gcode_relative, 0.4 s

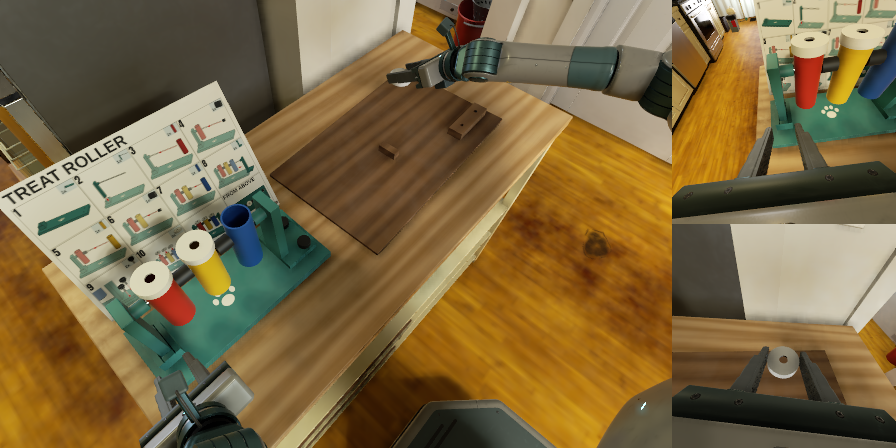R 833 -511 979, 80 -13 -59, -15 -99 1, 56. L 627 313 988, 74 -1 -67, -1 -100 0, 40. Base. Camera 358 244 1623, 37 -40 -84, -73 -68 0

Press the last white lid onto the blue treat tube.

T1 G91 G1 X-20.1 Y85.5 Z35.0 A0.0 B0.0 C5.9 S46.0
